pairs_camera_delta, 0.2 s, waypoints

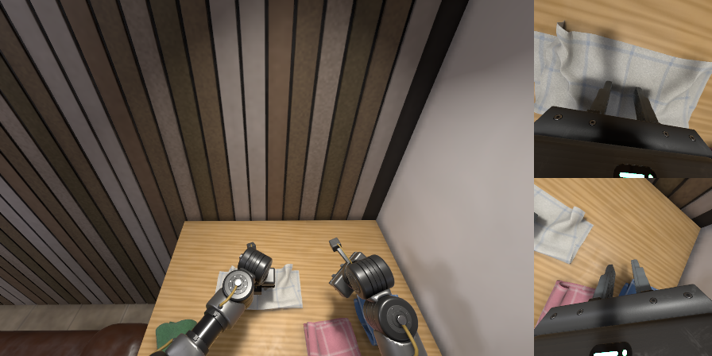R 217 281 696, 0 34 94, 71 -67 24, 30. L -31 365 790, 0 64 77, 100 1 -1, 39. Base. Head 0 38. Camera 1610, 0 -79 -62

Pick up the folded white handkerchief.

R: position x=+0 y=+0 z=+1 rotation rx=-0.1 ry=+0.0 rz=+0.0 | L: position x=-1 y=+3 z=+3 rotation rx=-0.2 ry=-0.2 rz=+0.1 grip=-7 | base forward=+0 left=+0 turn_left=+0.0
